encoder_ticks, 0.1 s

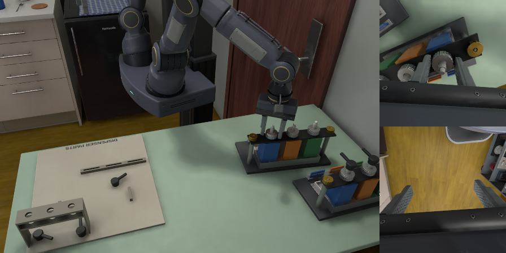R joints 20 -22 18 115 -13 85 -2, 250 -279 305, 0 0 -100, 0 100 0, 110. L joints 80 17 -41 90 24 60 97, -84 626 136, 0 0 -100, 69 -73 -1, 42. Torso joints 533. Base. Camera 510 1196 775, -37 -69 -62, -88 47 1
2279,1794,2254,3354,1897,3020,2021,110,2957,2245,1584,3068,2315,2733,3153,42,533,0,0,2048

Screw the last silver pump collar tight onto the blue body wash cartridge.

2279,1795,2254,3354,1897,3020,2021,110,2957,2246,1585,3067,2315,2734,3154,42,533,0,0,2048
